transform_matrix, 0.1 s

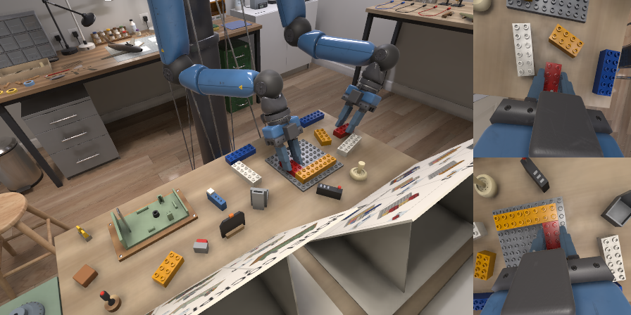R 460 -199 32, 45 -11 -88, -24 -97 0, 30. L 495 55 27, -14 -49 -86, -96 27 0, 31. Base. Camera 729 -671 530, -54 52 -66, 74 67 -8
right matrix: 0.860 -0.236 0.453 0.460 -0.210 -0.972 -0.108 -0.199 0.466 -0.003 -0.885 0.032; gripper: 0.030
left matrix: -0.233 -0.963 -0.135 0.495 -0.832 0.270 -0.485 0.055 0.504 -0.001 -0.864 0.027; gripper: 0.031
base: 0.000 0.000 0.000

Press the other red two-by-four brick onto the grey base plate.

right matrix: 0.864 -0.236 0.444 0.459 -0.212 -0.972 -0.104 -0.199 0.456 -0.004 -0.890 0.030; gripper: 0.041
left matrix: -0.233 -0.963 -0.134 0.495 -0.832 0.269 -0.485 0.055 0.503 -0.001 -0.864 0.027; gripper: 0.020
